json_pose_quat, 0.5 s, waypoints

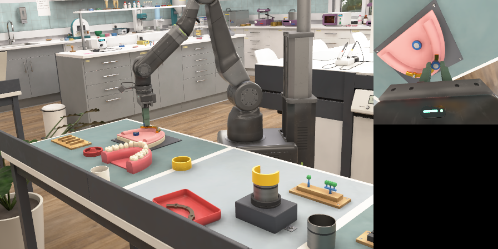R 459 25 64, 0 0 -100, 30 -95 0, 23. Base. Camera 228 1702 515, 4 -96 -27, -100 -3 -5
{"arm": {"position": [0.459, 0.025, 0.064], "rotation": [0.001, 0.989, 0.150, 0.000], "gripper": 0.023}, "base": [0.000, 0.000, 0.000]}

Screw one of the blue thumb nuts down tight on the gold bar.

{"arm": {"position": [0.459, 0.024, 0.064], "rotation": [0.001, 0.906, -0.423, -0.001], "gripper": 0.000}}
